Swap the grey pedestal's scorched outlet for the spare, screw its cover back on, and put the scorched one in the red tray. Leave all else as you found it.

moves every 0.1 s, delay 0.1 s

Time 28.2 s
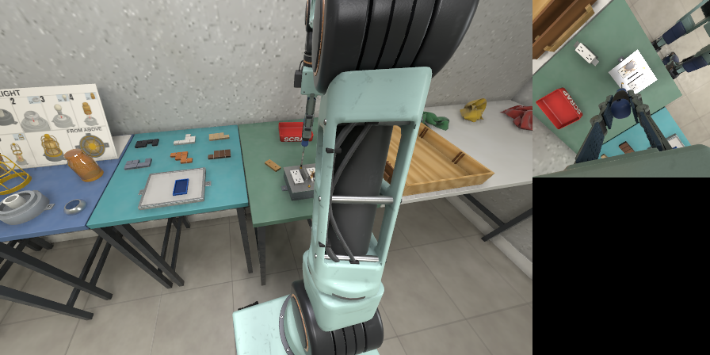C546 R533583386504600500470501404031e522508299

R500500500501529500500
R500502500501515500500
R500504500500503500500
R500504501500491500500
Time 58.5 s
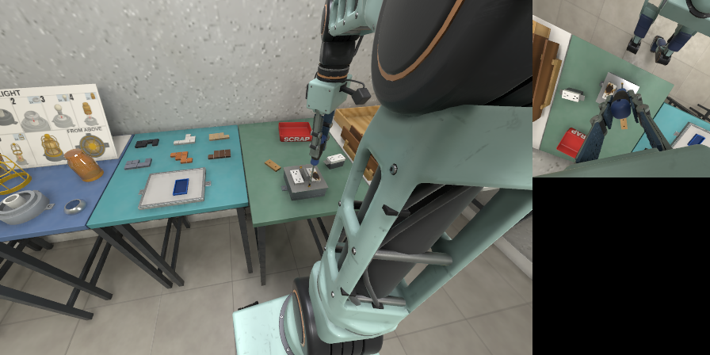C546 R538583363504600499440501420031e527503277

R499503501500447500500
R499503501501441500500
R499503501501440500500
R500503501500439500500
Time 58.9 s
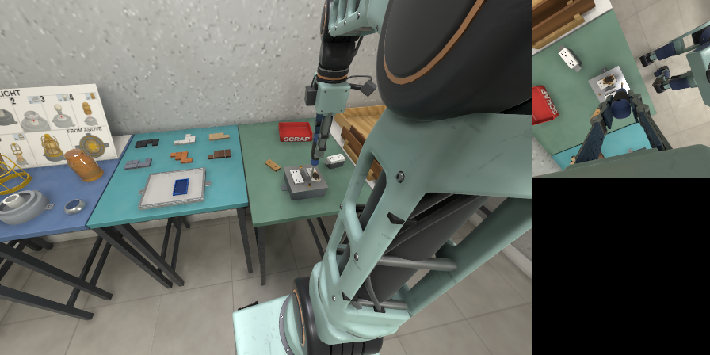C546 R537583363504600501511501401031e527502276

R500503501500440500500
R500503500501440500500
R499503500501439500500
R499503500500439500500
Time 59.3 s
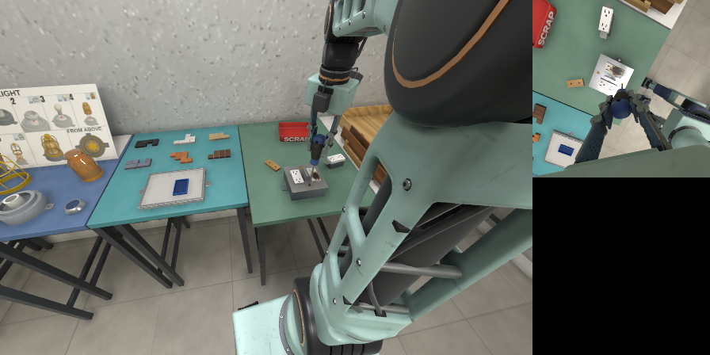C546 R537583363502600504584501446031e528502274

R500503501500439500500
R500503500500440501500
R500503500500440500500
R499503500500439500500
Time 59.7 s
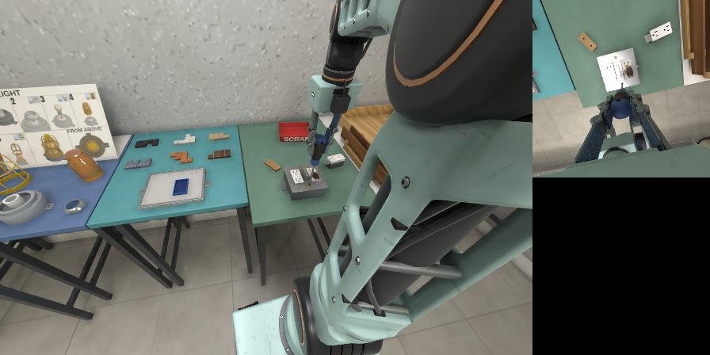C546 R537583363498600503595501531031e528502274

R500503500500439500500
R500503500500440500500
R500503500500440500500
R500503500500440500500
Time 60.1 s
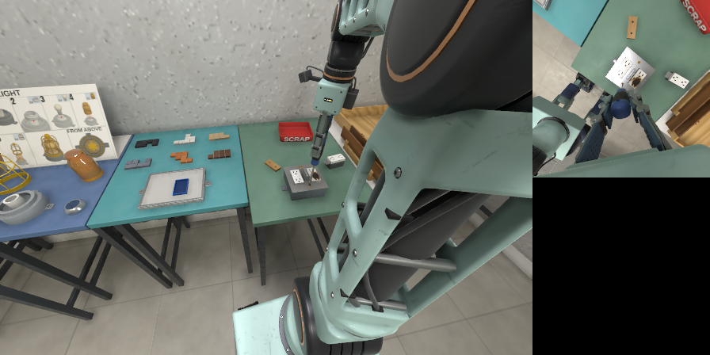C546 R537583362497600501536501593031e528502276

R501503500500439500500
R501503500500439500500
R501503501500442500500
R500503501500455500500
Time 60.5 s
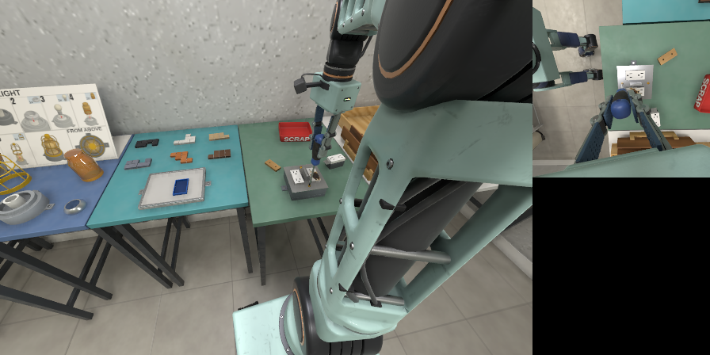C546 R538583362497600497451501587031e528503278

R500503500500470500500
R500503500500484500500
hold
R500503500500498500500
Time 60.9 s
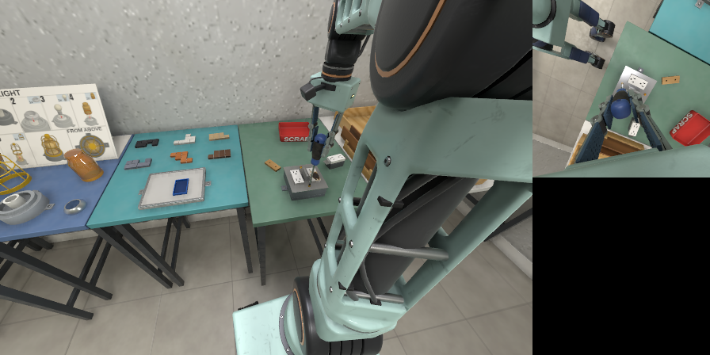C546 R538583362498600496422501563031e528503279

hold
R500502500
R500500501
R500498501500501500500
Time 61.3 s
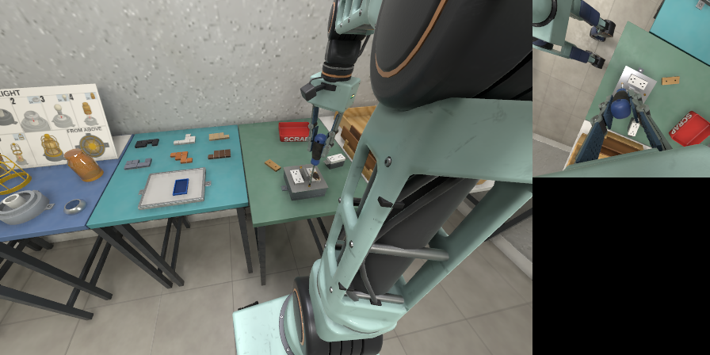C546 R538583362499600496422501562031e528503279

R500498500500509500500
R500498500501521500500
R500499500501537500500
R500500500500551500500
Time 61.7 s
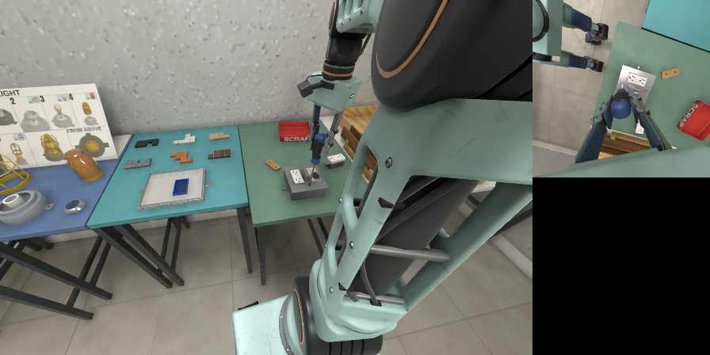C546 R538582362498600497438501578031e528503278

R499500500499557500500
R499500499500559501500
R499499499500560500500
R500499500500559500500
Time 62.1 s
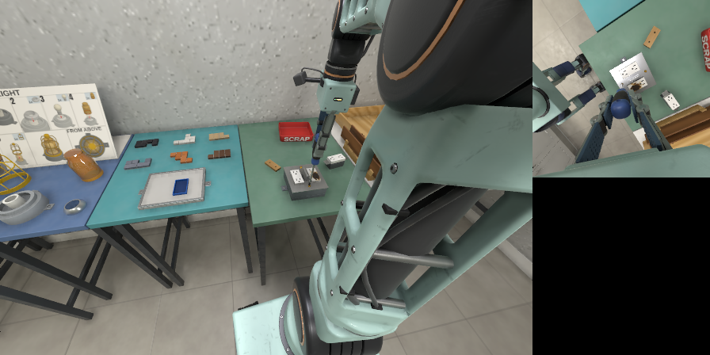C546 R537582362496600500518501598031e528503277

R500500501500559500500
R500500500500559500500
R500500500500559500500
R500500501500559500500
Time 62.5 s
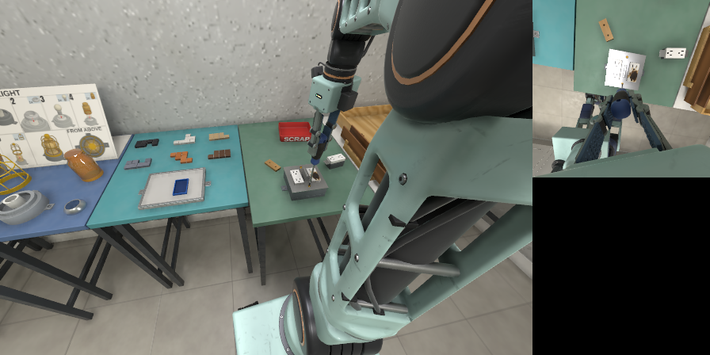C546 R537582362497600503587501548031e528502274

R500500500500559501500
R500500500500560501500
R500500500500560500500
R500500501500559500500
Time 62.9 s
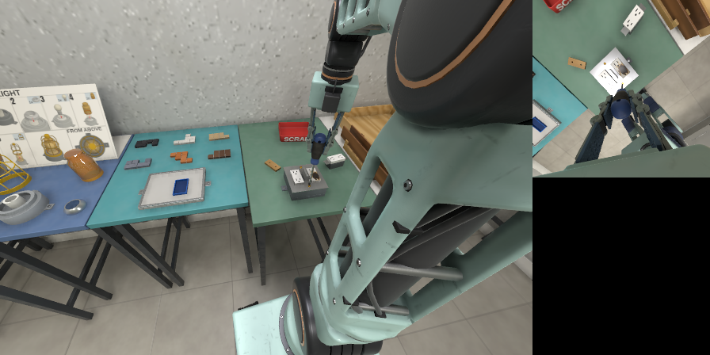C546 R537582363500600504593501463031e528502273

R500500500500560500500
R500500500500559500500
R500500500500559500500
R500500500500559500500
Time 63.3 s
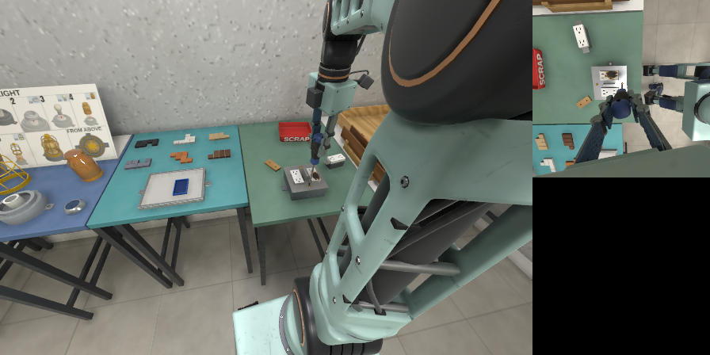C546 R537583363503600502530501405031e528502274

R501500500501560500500
R501499500501557500500
R500499500500544500500
R500501500500529500500
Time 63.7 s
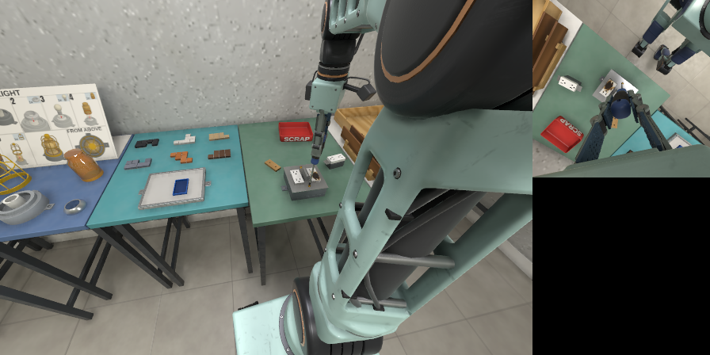C546 R538582363504600499448501414031e527503276

R500503500500515500500
R500504500500504500500
R500504501500491500500
R500503501501479500500
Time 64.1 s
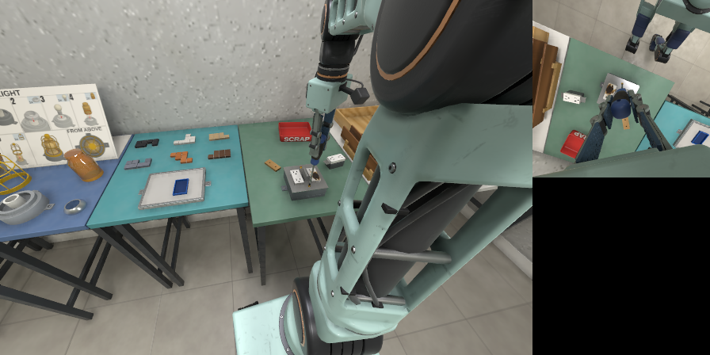C546 R538583363504600498434501425031e527503278

R500503500501462500500
R500503500501447500500
R499503501500441500500
R499503501500440500500
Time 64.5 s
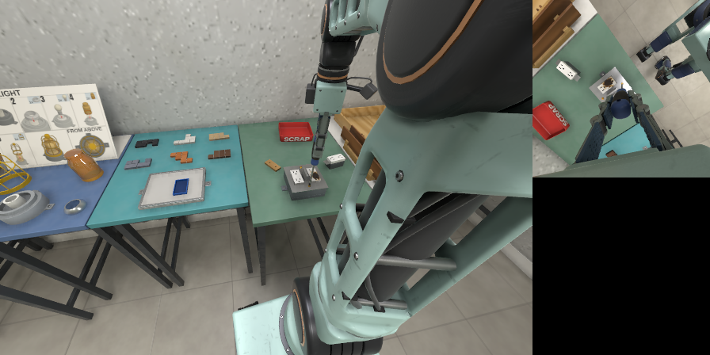C546 R538583363504600501490501401031e527502276

R499503501500440500500
R500503500500440500500
R500503500500439500500
R500503500500439500500
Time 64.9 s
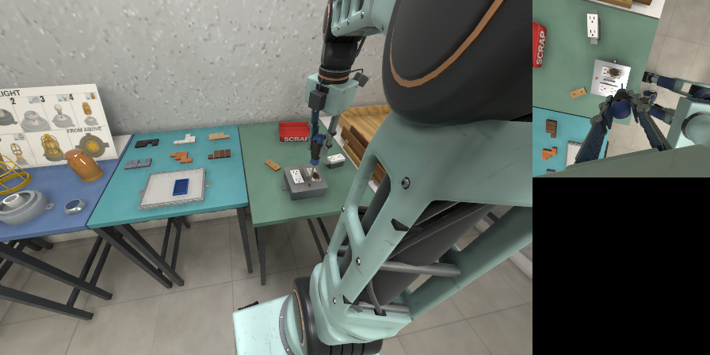C546 R537583363502600503570501429031e528502274

R500503500500440500500
R500503500500439500500
R500503500500439500500
R500503500500439500500
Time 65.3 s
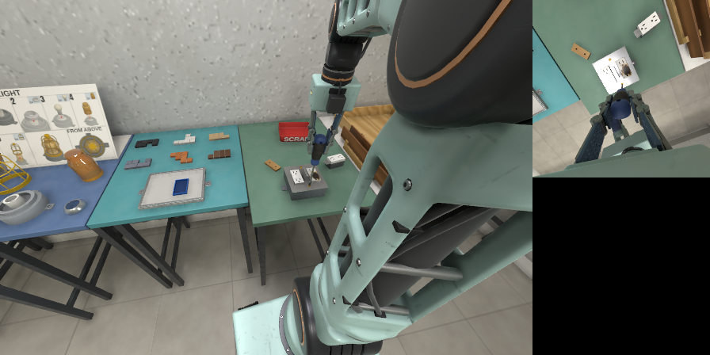C546 R537583362499600504600501509031e528502274

R500503500500439500500
R500503500500440500500
R500503500500439500500
R500503500500439500500
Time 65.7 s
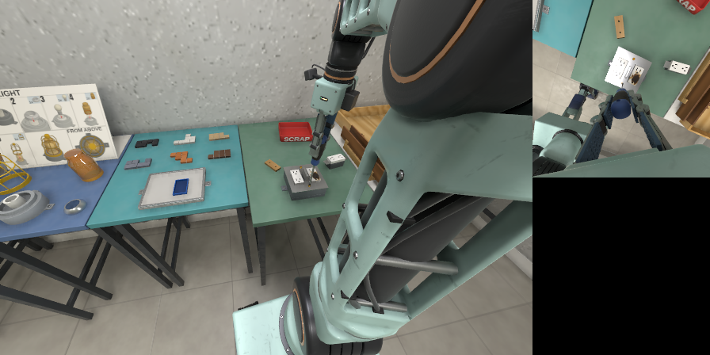C546 R538583362496600501556501583031e528502275

R500503500500439500500
R500503500500440500500
R500503501500440500500
R500503501500443500500
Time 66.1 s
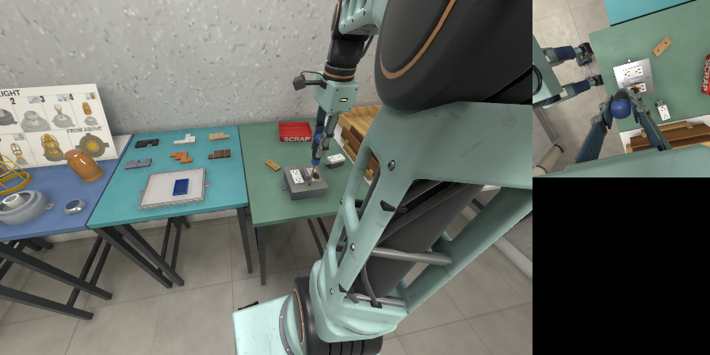C546 R538583362497600498471501596031e528503277

R500503500500454500500
R500503500500469500500
R500503500500484500500
R500503500500494500500
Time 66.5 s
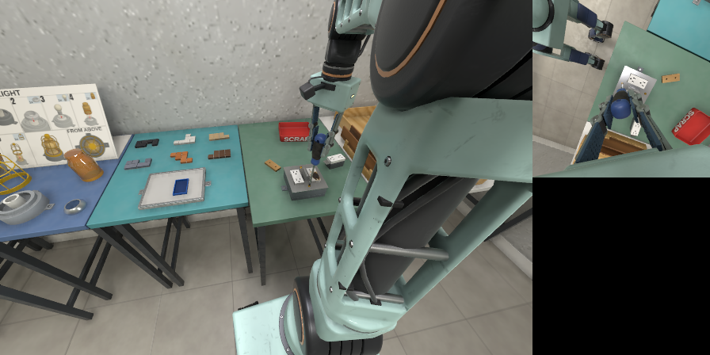C546 R538583363498600496423501564031e528503279

hold
hold
R500497501
R499490501500501500500
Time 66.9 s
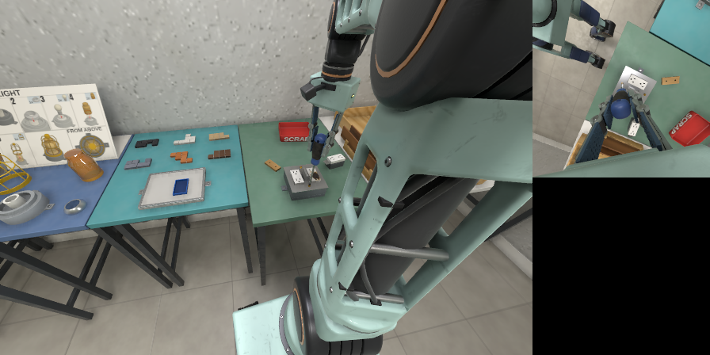C546 R538583362499600496422501562031e528503279

R494479500498512499500
R487475500494524497500
R476484502492536494500
R467498504491544492500
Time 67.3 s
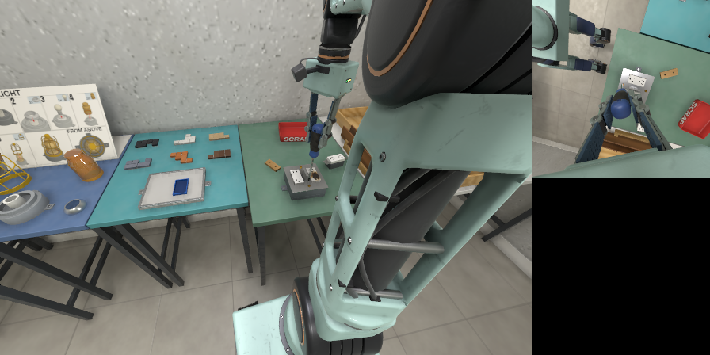C546 R534574363500600491440507579031e527503280

R464507503490549490500
R468513502491549489500
R472516502492549487500
R474518502493549485500
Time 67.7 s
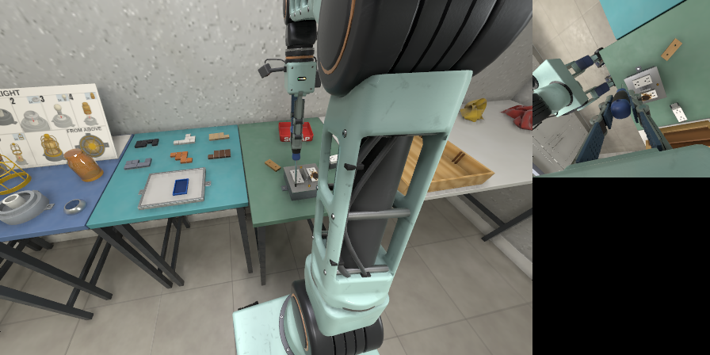C546 R519578364505597476509524597031e523506292

R474520502493548483500
R475522501493548481500
R475525502494546479500
R477529502494542479500
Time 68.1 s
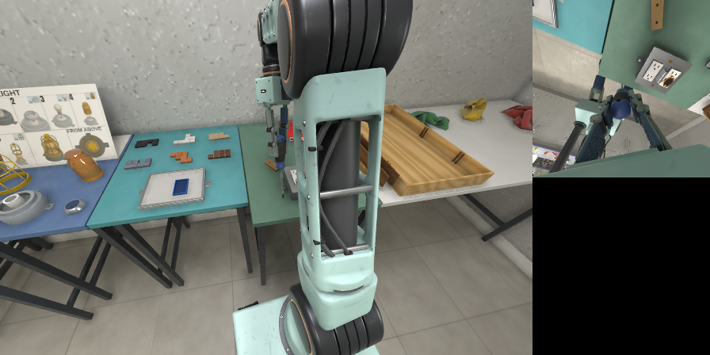C546 R508587364508592461575520563031e516511304

R482531501495535482500
R489529501497525486500
R495522500499513492500
R498516501
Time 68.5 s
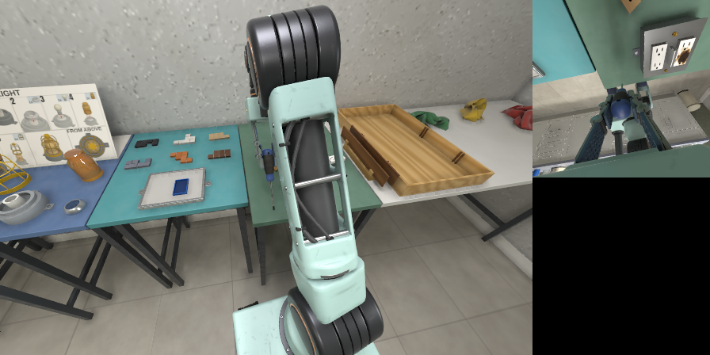C546 R502600365510587451598501522031e508518314

R499511505501501500500
R498511512
R496517519
R495522523
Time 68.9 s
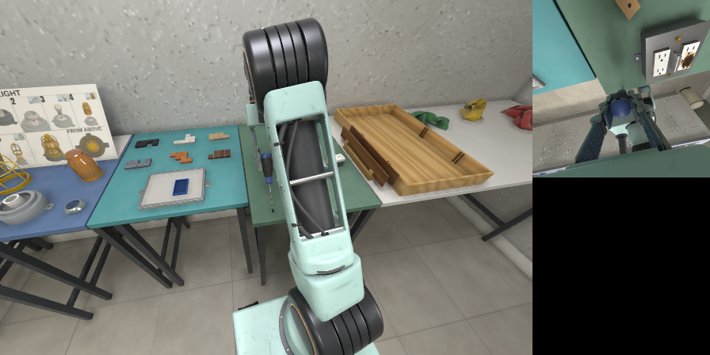C546 R501605368510586451598500520031e506521318

R496524522
R497525519
R497525516
R497524513
